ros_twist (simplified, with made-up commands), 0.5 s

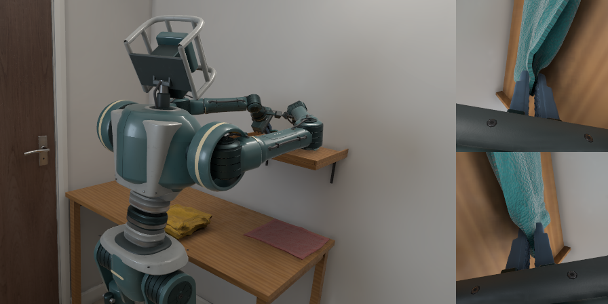R 738 -108 440, 74 5 -67, 67 2 74, 8. L 733 91 440, 75 4 -67, -67 -2 -75, 8. Base. Camera -679 -834 754, 75 62 -24, 65 -76 8

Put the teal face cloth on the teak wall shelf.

right_twist: {linear: {x: -0.022, y: -0.001, z: -0.013}, angular: {x: 0.00, y: 0.04, z: 0.00}}
right_gripper: {position: 0.005}
left_twist: {linear: {x: -0.022, y: -0.002, z: -0.013}, angular: {x: 0.00, y: 0.05, z: 0.00}}
left_gripper: {position: 0.005}
cmd_vel: {linear: {x: 0.000, y: 0.000}, angular: {z: 0.000}}
